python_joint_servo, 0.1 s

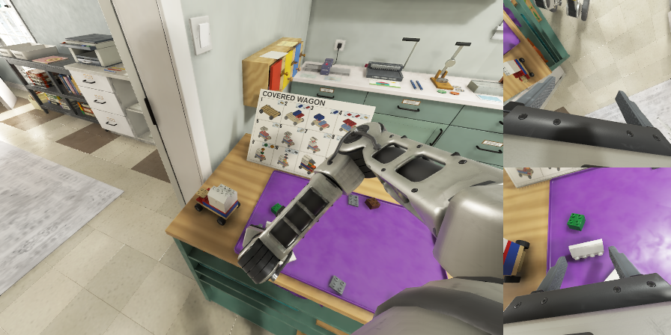R joints 71 29 -125 118 -152 102 152, 356 -210 43, 50 -49 -71, -70 -71 0, 76. L joints 132 63 -102 109 -63 108 -132, 359 291 422, 0 0 -100, 0 100 0, 110. Torso joints 459. Base. Head -24 42. Camera 116 -34 558, 68 -30 -67, -41 -91 0
right.servo_j([1.239, 0.514, -2.179, 2.067, -2.646, 1.785, 2.649])
right.gripper.move(0.076)
left.servo_j([2.309, 1.105, -1.778, 1.898, -1.105, 1.892, -2.305])
left.gripper.move(0.110)
torso.move(0.459)
base.move(0.000, 0.000, 0.000)
head.move(-0.417, 0.735)

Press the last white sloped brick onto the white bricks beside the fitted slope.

right.servo_j([1.227, 0.525, -2.192, 2.022, -2.669, 1.739, 2.635])
